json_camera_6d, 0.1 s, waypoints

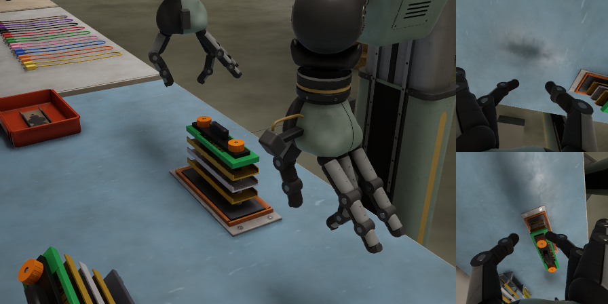R -81 -143 949, 2 90 43, 97 -11 19, 45, tips 0 -32 144, 23 100 131, 0 30 147, -23 96 135. L 108 68 624, 2 90 44, -64 -33 70, 44, tips 0 32 145, 23 -103 129, 0 -30 147, -23 -101 131. Base. Camera 488, -1 -90 -45
{"right": {"position": [-0.081, -0.143, 0.949], "rotation": [-0.222, -0.420, 0.880, 0.975, -0.112, 0.192], "gripper": 0.045, "thumb": [0.000, -0.032, 0.144], "index": [0.023, 0.100, 0.131], "middle": [0.000, 0.030, 0.147], "ring": [-0.023, 0.096, 0.135]}, "left": {"position": [0.108, 0.068, 0.624], "rotation": [-0.772, 0.293, -0.564, -0.636, -0.334, 0.696], "gripper": 0.044, "thumb": [0.000, 0.032, 0.145], "index": [0.023, -0.103, 0.129], "middle": [0.000, -0.030, 0.147], "ring": [-0.023, -0.101, 0.131]}, "base": [0.000, 0.000, 0.000]}

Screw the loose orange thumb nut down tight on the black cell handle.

{"right": {"position": [-0.133, -0.185, 1.018], "rotation": [-0.251, -0.421, 0.872, 0.968, -0.120, 0.220], "gripper": 0.045, "thumb": [0.000, -0.033, 0.144], "index": [0.023, 0.103, 0.128], "middle": [0.000, 0.031, 0.146], "ring": [-0.023, 0.100, 0.131]}, "left": {"position": [0.108, 0.068, 0.624], "rotation": [-0.772, 0.293, -0.564, -0.636, -0.334, 0.696], "gripper": 0.045, "thumb": [0.000, 0.032, 0.144], "index": [0.023, -0.102, 0.130], "middle": [0.000, -0.030, 0.147], "ring": [-0.023, -0.103, 0.129]}, "base": [0.000, 0.000, 0.000]}
